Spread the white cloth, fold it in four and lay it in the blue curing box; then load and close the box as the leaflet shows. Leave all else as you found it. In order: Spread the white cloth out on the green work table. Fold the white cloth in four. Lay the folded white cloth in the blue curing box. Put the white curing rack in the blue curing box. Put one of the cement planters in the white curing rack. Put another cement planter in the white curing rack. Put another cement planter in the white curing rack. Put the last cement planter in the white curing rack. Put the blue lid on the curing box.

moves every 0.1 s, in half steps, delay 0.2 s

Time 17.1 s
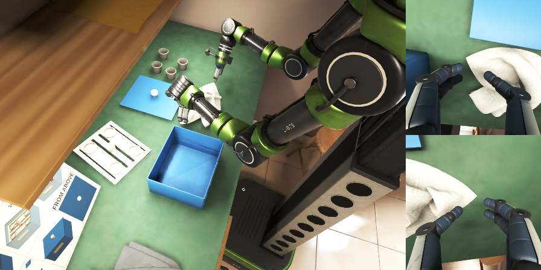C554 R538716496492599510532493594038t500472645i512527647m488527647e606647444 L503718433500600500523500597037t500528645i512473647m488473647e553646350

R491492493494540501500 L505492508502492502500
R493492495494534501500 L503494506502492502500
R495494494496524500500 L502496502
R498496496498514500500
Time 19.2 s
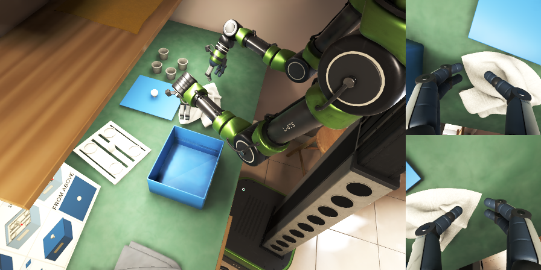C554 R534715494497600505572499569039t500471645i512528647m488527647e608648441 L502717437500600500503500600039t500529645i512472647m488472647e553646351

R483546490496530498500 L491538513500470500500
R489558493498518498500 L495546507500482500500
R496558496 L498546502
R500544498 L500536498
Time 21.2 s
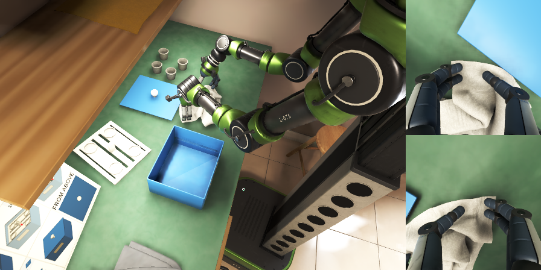C554 R528728488500600501588499547034t500476645i512528647m488527646e605648441 L502728444500600499477501597034t500525645i512473647m488473647e550642360

Rt500505500i500494500m500495500 Lt500495500i500505500m500505500
Rt500505500m500495500 Lt500495500i500505500m500506500
Rt500505500i500494500m500495500 Lt500495500i500505500
Rt500505500i500499500m500495500 Lt500495500i500501500m500501500
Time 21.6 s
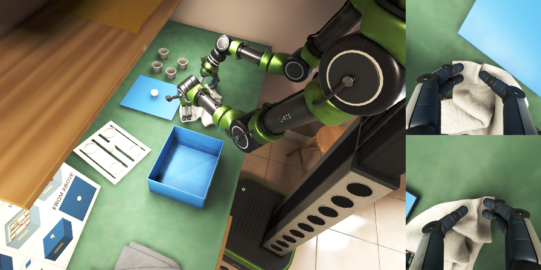C554 R528728488500600501588499547025t500482645i512526647m488522647e605648441 L502728444500600499477501597027t500519645i512475647m488475647e550642360

Rt500505500m500495500 L502506500t500495500
Rt500505500m500495500 Lt500495500i500499500
Rt500505500m500499500 Lt500495500
Rt500505500 Lt500495500
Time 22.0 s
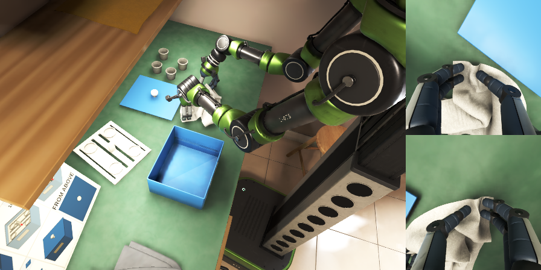C554 R528728488500600501588499547017t500488646i512525647m488520647e605648441 L502728444500600499477501597020t500513645i512475647m488475647e550642360

Rt500505500 Lt500495500m500501500
Rt500505500 Lt500495500
Rt500506500 Lt500495500
Rt500505498i500494499m500494499 Lt500495500
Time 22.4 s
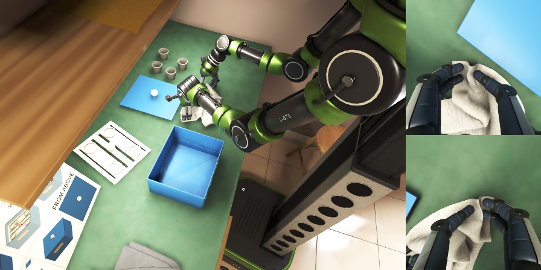C554 R528728488500600501588499547011t500494646i512525647m488520647e605648441 L502728444500600499477501597016t500507646i512474647m488475647e550642360

Rt500514492i500486496m500486496 Lt500491495i500508498m500509498
Rt500521486i500479493m500479492 Lt500483489i500516495m500517495
Rt500520486i500481493m500480492 Lt500478485i500522493m500523493
Rt500517488 Lt500485490
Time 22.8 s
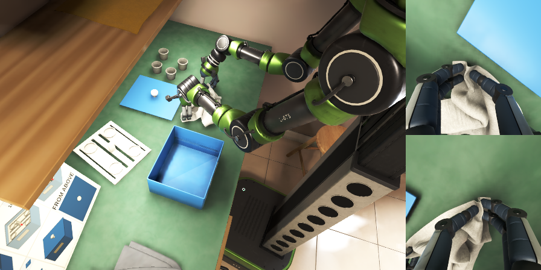C554 R528728488500600500588499547000t500503642i512518645m488515645e605648441 L502728444501600499477501597005t500499643i512477646m488478646e550642360

hold
Lt500486491
Li500514495
hold
L502500498i500515495
R502494498 L502494498
R502484498 L502484498
R502468498m500483493 L502468498
